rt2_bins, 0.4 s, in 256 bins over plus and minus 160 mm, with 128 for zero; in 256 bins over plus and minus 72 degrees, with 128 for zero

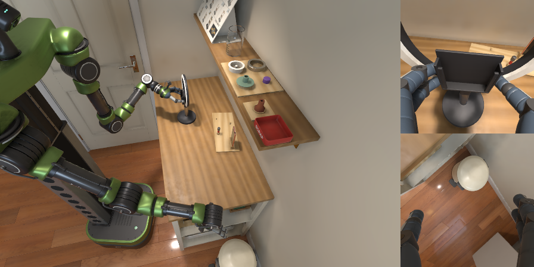R 691 -275 865, 30 -4 -95, 90 -31 29, 126, tips 0 -75 146, 12 74 147, -12 74 147. L 477 500 1027, 85 24 -47, 27 -96 -1, 76, tips 0 47 144, 12 -46 147, -12 -46 147. Base. Camera 639 -552 1917, -2 64 -77, 100 5 1

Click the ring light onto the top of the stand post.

0 128 128 128 128 128 128 0 128 128 128 128 128 128 128 128 128 106 121 128 128 128 128 59 128 139 128 128 118 128 128 118 128 128 128 128
